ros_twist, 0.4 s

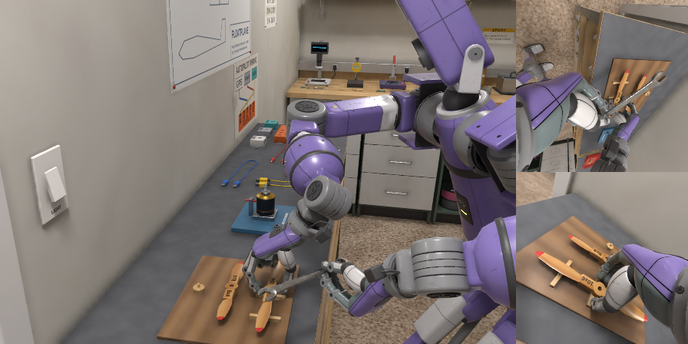R 498 109 35, 0 1 -100, 96 -29 -1, 37, tips 15 21 124, 23 73 125, 6 73 125, -10 40 66. L 420 243 150, 43 -90 0, 0 0 100, 0, tips 16 -40 124, 24 -54 125, 6 -53 124, -10 -38 58. Base. Camera 623 916 583, -11 -93 -35, -99 12 1

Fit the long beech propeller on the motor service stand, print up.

right_twist: {linear: {x: 0.000, y: 0.001, z: -0.005}, angular: {x: 0.00, y: 0.00, z: 0.00}}
right_gripper: {position: 0.036}
right_thumb: {thumb_x: 0.000, thumb_y: 0.002, thumb_z: 0.001}
right_index: {index_x: 0.000, index_y: -0.006, index_z: 0.002}
right_middle: {middle_x: 0.000, middle_y: 0.000, middle_z: 0.000}
right_ring: {ring_x: 0.000, ring_y: 0.000, ring_z: 0.000}
left_twist: {linear: {x: 0.000, y: 0.000, z: 0.000}, angular: {x: 0.00, y: 0.00, z: 0.00}}
left_gripper: {position: 0.000}
left_thumb: {thumb_x: 0.000, thumb_y: 0.000, thumb_z: 0.000}
left_index: {index_x: 0.000, index_y: 0.000, index_z: 0.000}
left_middle: {middle_x: 0.000, middle_y: 0.000, middle_z: 0.000}
left_ring: {ring_x: 0.000, ring_y: 0.000, ring_z: 0.000}
cmd_vel: {linear: {x: 0.000, y: 0.000}, angular: {z: 0.000}}
